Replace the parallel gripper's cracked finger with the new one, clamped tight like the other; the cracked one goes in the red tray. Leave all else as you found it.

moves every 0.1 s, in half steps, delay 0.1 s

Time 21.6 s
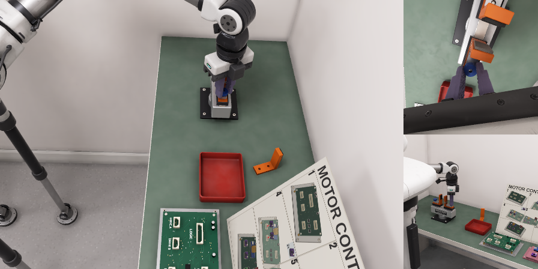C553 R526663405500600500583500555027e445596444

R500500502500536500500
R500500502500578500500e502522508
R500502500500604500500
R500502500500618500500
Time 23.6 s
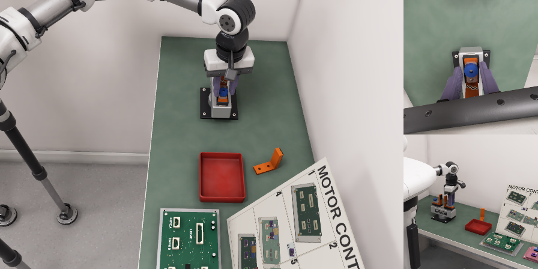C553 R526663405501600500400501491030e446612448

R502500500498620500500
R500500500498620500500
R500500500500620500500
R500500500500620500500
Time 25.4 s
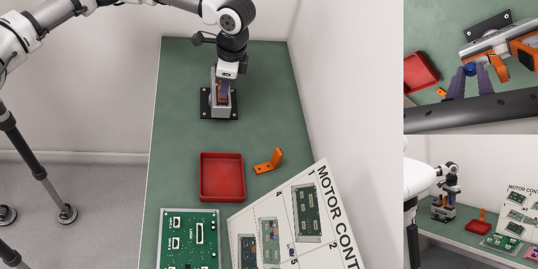C553 R526663405500600500516500599021e447616448

R500500500500382500500
R500500500500380500500
R500500500500380500500
R500500498500380500500
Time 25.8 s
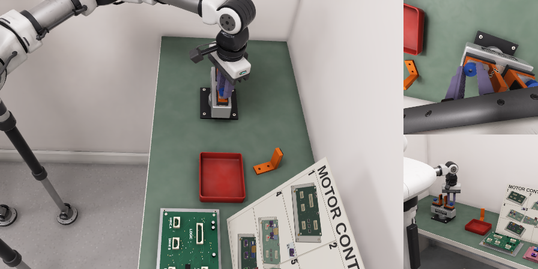C553 R526663405501600500439501579020e447615448

R500500498500380502500
R502500498500380502500
R502500498502380500500
R502500498502380500500
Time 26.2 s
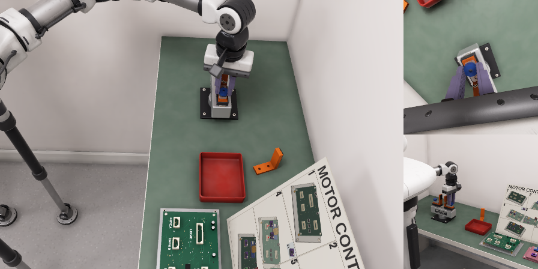C553 R526663405500600500400500509020e446613448

R502500498500380500500e502492498
R503500497500380500500
R504500499500380500500
R504500499500380500500
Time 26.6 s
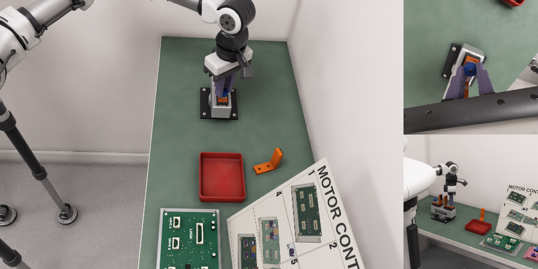C553 R525663405500600500427500432020e446611448

R504500499502380498500
R504500499502380498500
R504500499502380500500
R504500501502380500500e501486496
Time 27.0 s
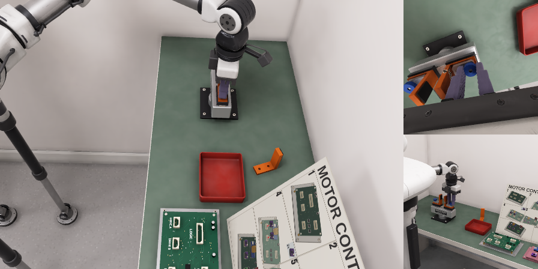C553 R525663405500600500500500400020e446607447

R504500501502380500500
R504500501502380500500
R504500501504378499500
R504500501504378499500
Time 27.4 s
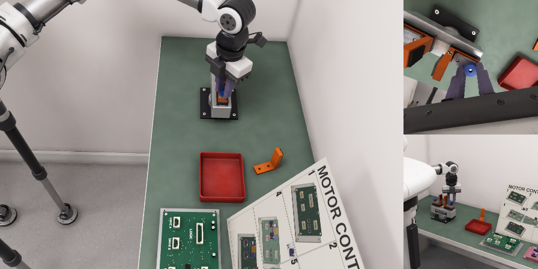C553 R525663405500600499567500425020e445604447

R502500502502380500500
R503500503502382500500e499482494
R503500503502392500500
R503500503502408500510
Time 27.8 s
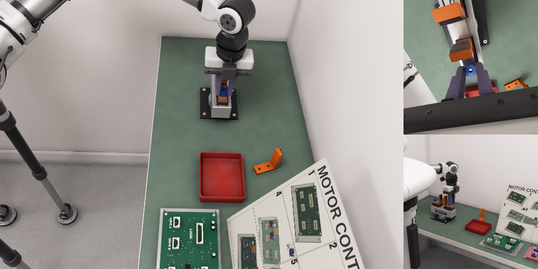C553 R526663404500600499600500509020e445600446

R502500502502428500500
R500500502502452500500
R500500502502494500500
R500500500500536500500
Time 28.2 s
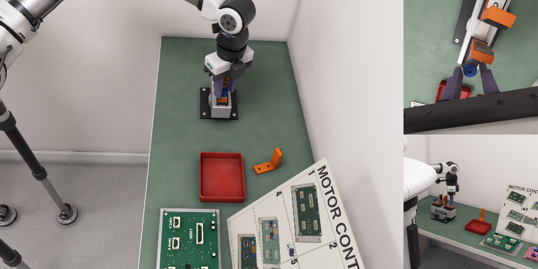C553 R526663405500600500582500558030e444597445

R500500500500578500500
R500500500500604500500
R500500500500618502500
R500500500500620500500
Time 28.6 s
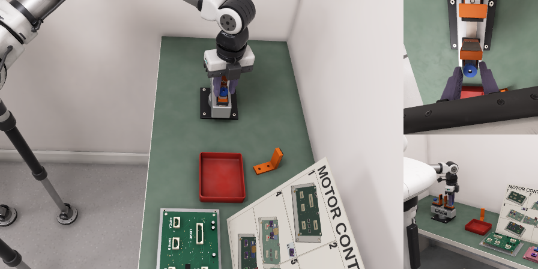C553 R526663405501600500596499527030e445599446

R500502500500620500500
R500502500500620500500
R500500500498620500500
R500500500498620500500
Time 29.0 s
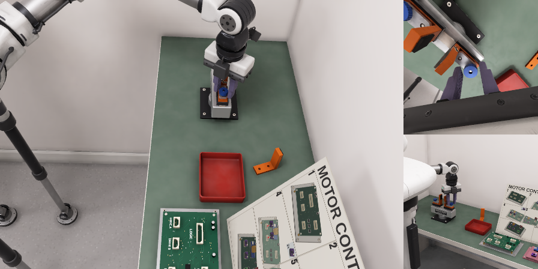C553 R526663405500600500579500439030e445603447

R500500500500620500500
R500500500500620500500
R500500500500620500500
R500500500500620500500
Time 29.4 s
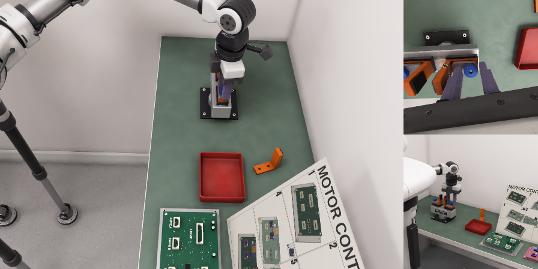C553 R526663405500600500508500400030e446607447

R500500500500620500500
R500500500500620500500
R502500500498620500500
R500500500498620500500
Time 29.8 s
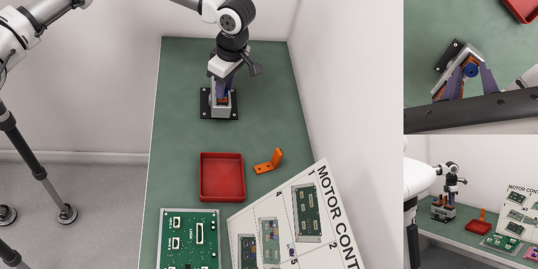C553 R526663405501600500432501427030e446610448

R500500500500620500500
R500500500500620500500
R500500498500620500500
R500500500500620500500
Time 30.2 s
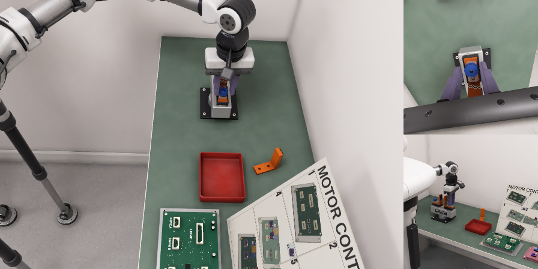C553 R526663405501600500400501501030e446613448

R500500500500620500500
R500500500500620502500
R500500500500620500500
R500500500500618500500
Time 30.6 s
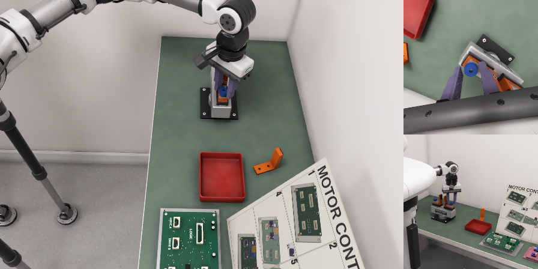C553 R526663405500600500433500575030e447615448

R500500500500606500500
R500500500500592500484
R500500500500572500500
R500500500500552500500
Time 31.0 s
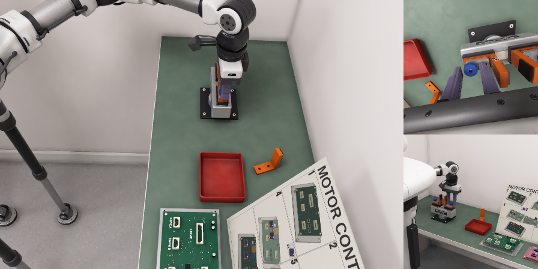C553 R526663405500600500501500600030e447616448

R500500500500528500500
hold
hold
hold
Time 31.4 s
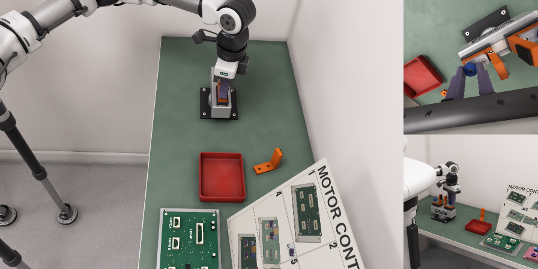C553 R526663405500600500526500597021e447616448

hold
R500502500500500500490
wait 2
R500502500500478500500
R500502500500452500500
R500502500500420500500e500500500
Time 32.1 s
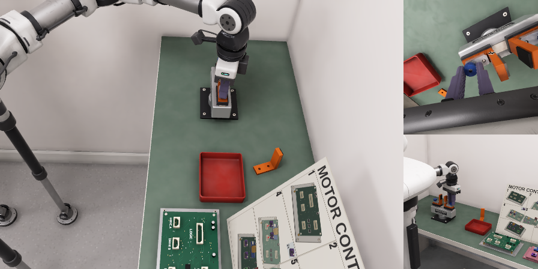C553 R526663405501600500516500599020e447616448

R500500500500396500500
R500500500500382500500
R500500500500380500500
R500500500500380500500
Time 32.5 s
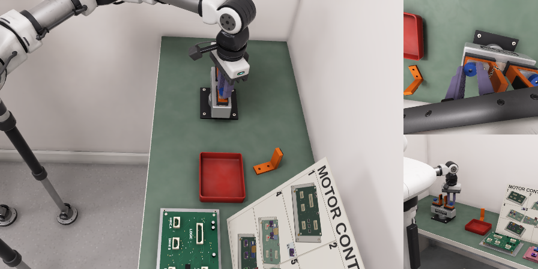C553 R526663405500600500448500585020e447615448

R500502498500380500500
R500500498500380500500e503494497
R502500498500380500500
R502500498500380500500
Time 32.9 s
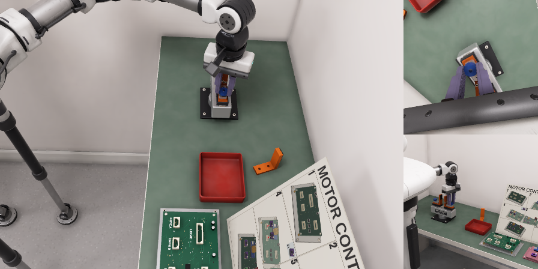C553 R526663405500600500402500519020e446613448

R502500498500380500500
R502500498500380500500
R503502497502380500500
R503502497502380500500
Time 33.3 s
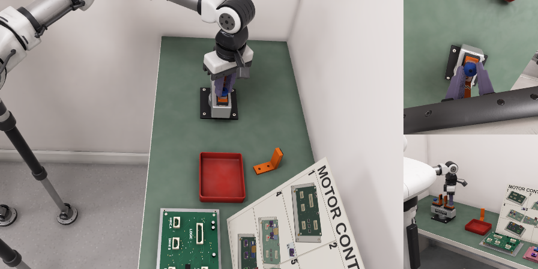C553 R525663405500600500420500440020e446611448

R504502499500380500500e502492498
R504500499500380500500
R504500499502380500500
R504502499502380498500
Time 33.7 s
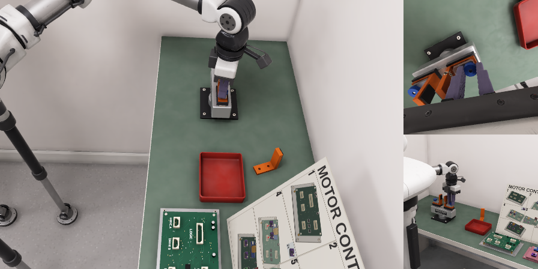C553 R525663405499600500490500400020e446609448

R504502499502380498500
R504502501502380500500
R504502501502380500500
R504500501502380500500
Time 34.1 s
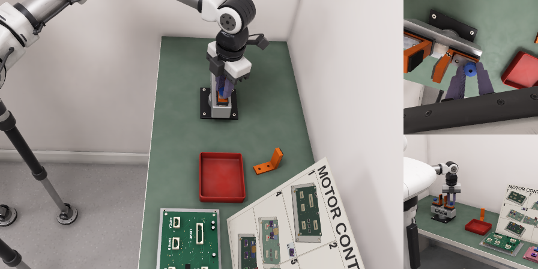C553 R525663405500600499567500425020e445605447

R504500501502378500500e501484494
R503500503502378500500
R503502503502382500500
R503502503502394500500
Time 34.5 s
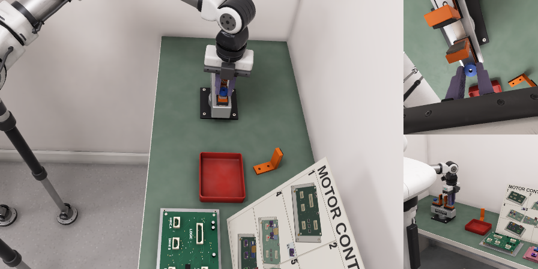C553 R526663404500600499600500499020e445602446

R503500503502408502510
R503502503502428502500
R500502502502450500500
R500502502502492500500
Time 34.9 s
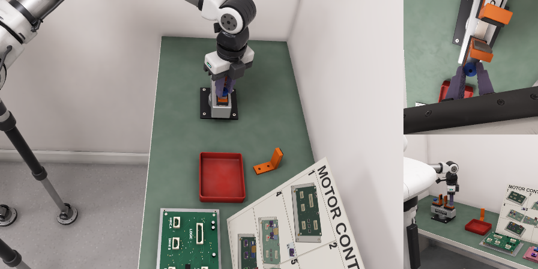C553 R526663405500600500583500555025e445598445

R500500500500532500500
R502498500500572500500
R500498500500596500500
R500500500500608500500
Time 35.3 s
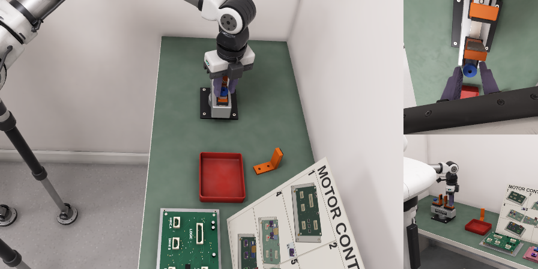C553 R526663405500600500595500530030e445598445

R500502500500610500500
R500500500500610500500
R500500500500610500500
R500500500500610500500
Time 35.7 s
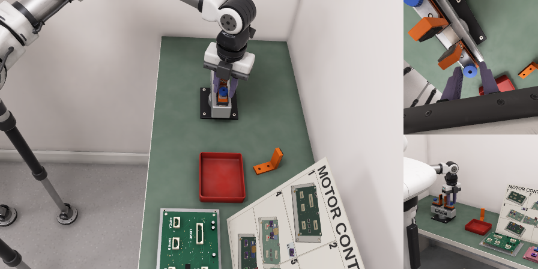C553 R526663405500600500590500456030e445602446

R500500500500610500500
R500500500498610500500
R500500500498610500500
R500500500500610500500
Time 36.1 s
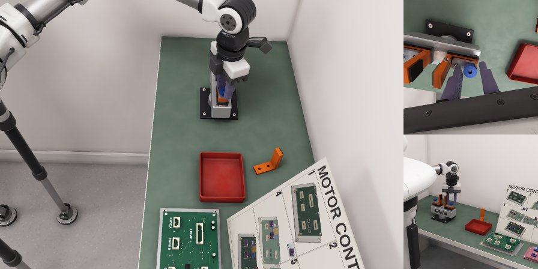C553 R526663405500600500543500410030e446606447

R500500500500610500500
R500500500500610500500
R500502500500610500500
R500500500500610500500
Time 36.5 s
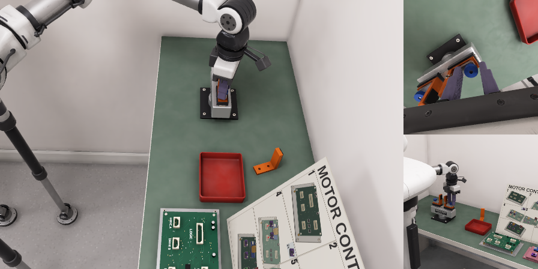C553 R526663405500600500460500408030e446609448

R500500500500610500500
R500500500498610500500
R500500500500608502500
R500500500500598500500
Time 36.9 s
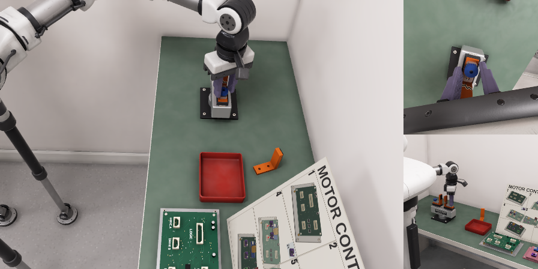C553 R526663405500600500412500453030e446611448

R500500500500586500484
R500500500498566500500
R500500500500546500500
R500500500500526500500
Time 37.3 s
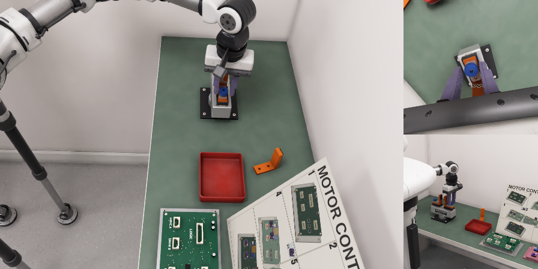C553 R526663405500600500401500511030e446613448

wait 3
R502500500500498500490
hold
hold
R502500500500478500500
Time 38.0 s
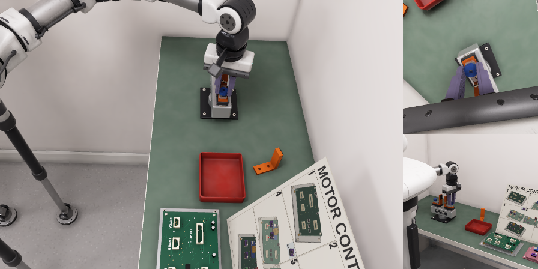C553 R526663405500600500403500522020e447613448

R500500500500454500500e502504500
R500500500500424500500
R500500500500404500500
R500500500502392500500
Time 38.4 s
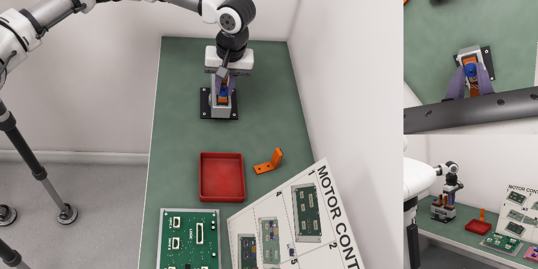C553 R526663405500600500400500495020e446613448

R500500500502390500500
R500500500502390500500
R500500500500390500500
R500500500500390500500
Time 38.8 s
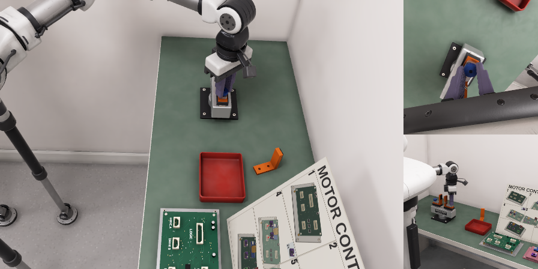C553 R526663405500600500431500428020e446611448

R500500500502390500500
R500500500502390500500
R500500500502390500500
R500500500502390500500e500490498
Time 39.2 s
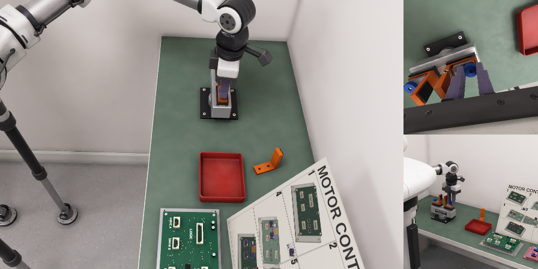C553 R526663405500600500500500400020e446608448

R500500500502390500500
R500500500500388500500
R500500500500388500500
R500500500502390502500
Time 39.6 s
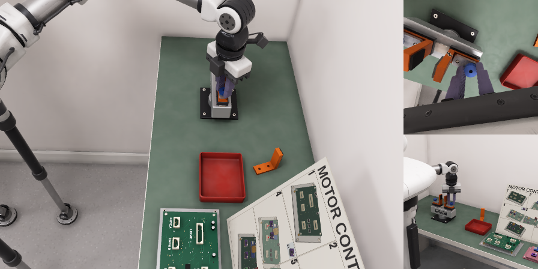C553 R526663405501600500569499428020e445605447

R500500500502390502500
R500500500500390500500
R500500500500392500500
R500500500500402500500
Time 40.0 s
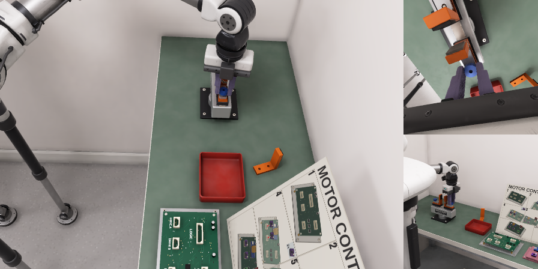C553 R526663405500600500599500486020e445601446

R500500500500416500500
R502500500500434500500
R500498500500452500500
R500496500500474500500
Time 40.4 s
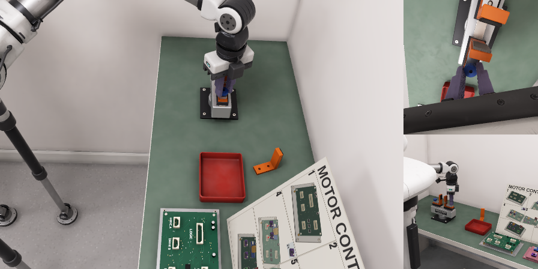C553 R526663405500600500585500553020e444597445

R500494500
hold
hold
hold
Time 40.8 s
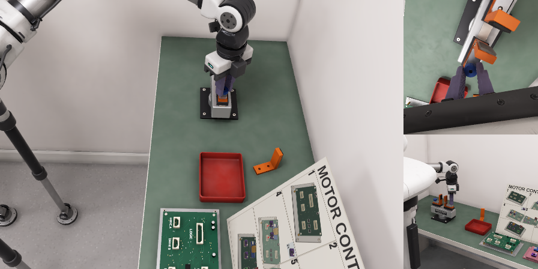C553 R526662405500600500578500562020e444596445

R502484500
R509466502
R538458504500510500500
R564468505500518500500
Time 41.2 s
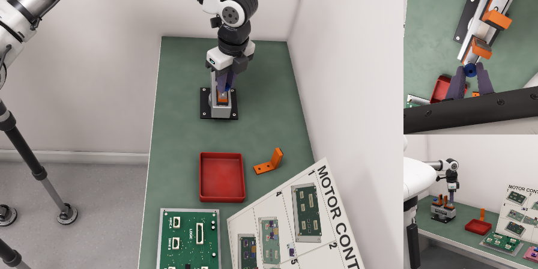C553 R526659405500600500579500562020e444595444

R578494492500526500500
R570518475502532500500
R541550452502540500500
R509574437502544498500
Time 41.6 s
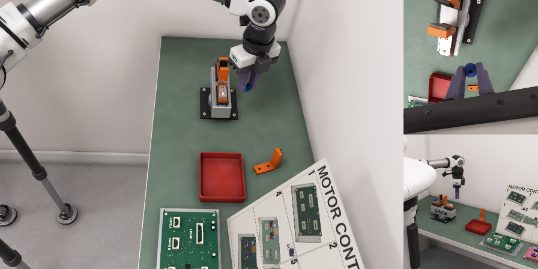C553 R541657402499600500589501545020e455598435

R484594436500544498500e515548503
R474596444500542500500
R475592460498530500500
R482582475500518500500
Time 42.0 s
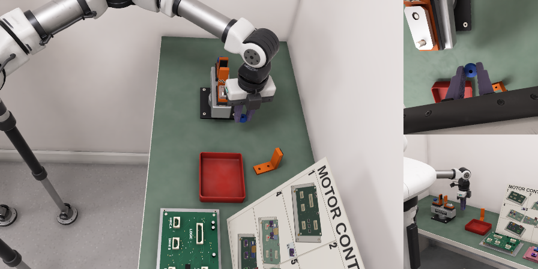C553 R538676390500600501599500517020e459607434

R490566490
R497548495
R498536498
R500528500
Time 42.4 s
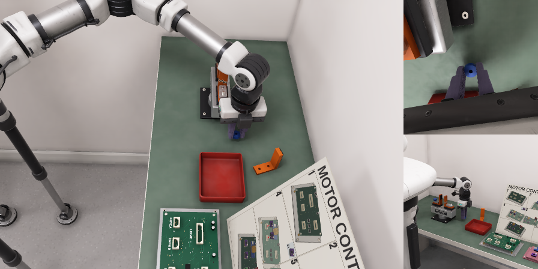C553 R536688388500600500599500512020e460613435

R500518500
hold
hold
R500502500498500500513
hold
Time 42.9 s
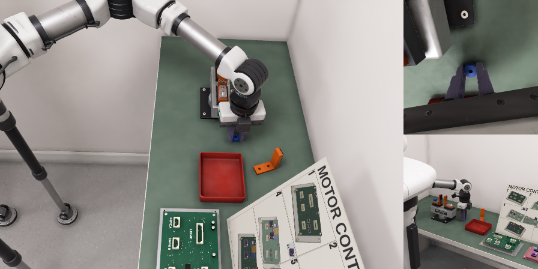C553 R536691388500600501599500512020e460615435

R500502500500500500500
hold
hold
hold
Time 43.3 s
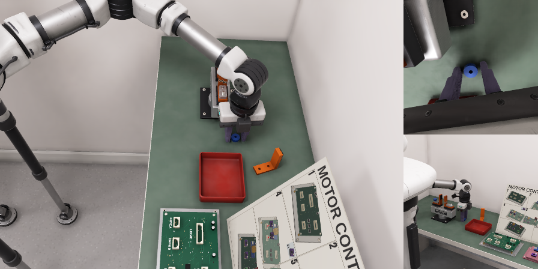C553 R536691388500600500599500512033e460615435

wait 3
R500482500
R500460502502500500500
R499434506516502501500
R496420511531504502500
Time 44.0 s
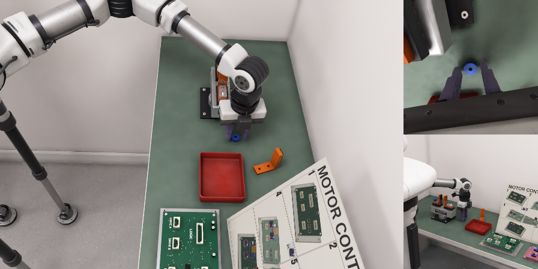C553 R536687388500600501599500512033e460613435

R493416516543506501500
R490422522547508502500
R487428525550508504500
R486430530550506506500
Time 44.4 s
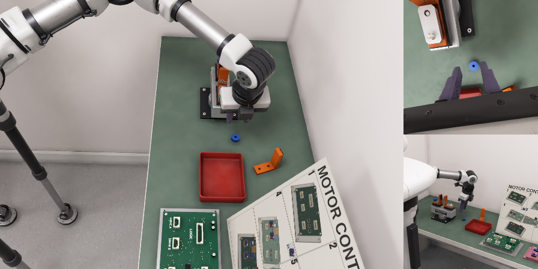C553 R535673390500598522600497509033e462599427

R477432538550506506500
R471438547548506506500
R465462555540504504500
R467488556529502504500
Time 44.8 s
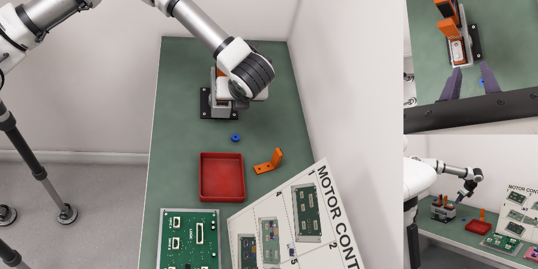C553 R531658398500582557600499503033e462588419

R477512544517502503500
R489520527
R496518511
hold
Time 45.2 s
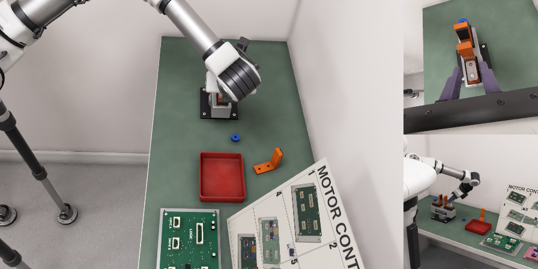C553 R526658407500573568600500501033e459586421

hold
hold
R498512502
R497526507
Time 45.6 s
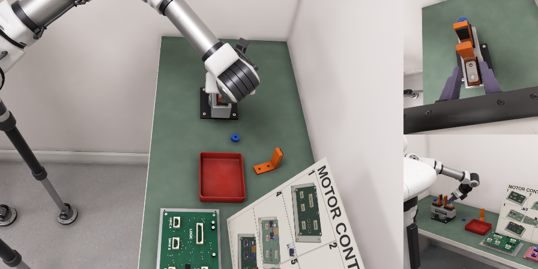C553 R526659408500573568600500501033e459586421

R498532511
R500528508
R499516504
hold
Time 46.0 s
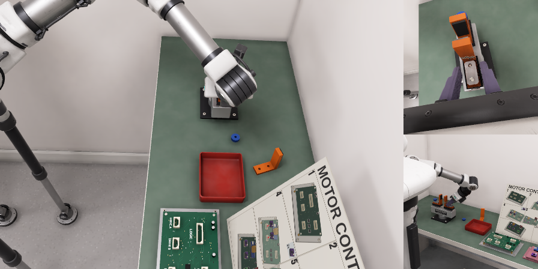C553 R526665409499573568600500501033e460589422

hold
R500500500500500500480
hold
hold
hold
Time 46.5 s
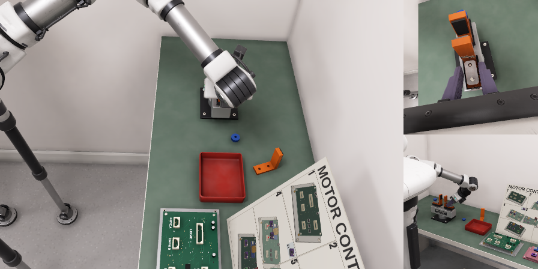C553 R526665409500573568600500501023e460589423

R500500500
hold
R500500500500500500492
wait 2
R500484500
R500468500e491488504
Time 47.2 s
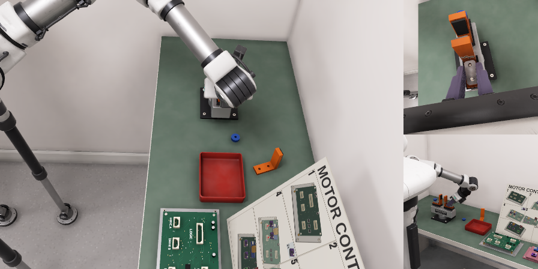C553 R526665409500573568600500501019e460589423

R498452498500502500500e486490513
R490450492498508500500e482494522
R472460475496524501500e470490533
R452480459494540501500e461496547
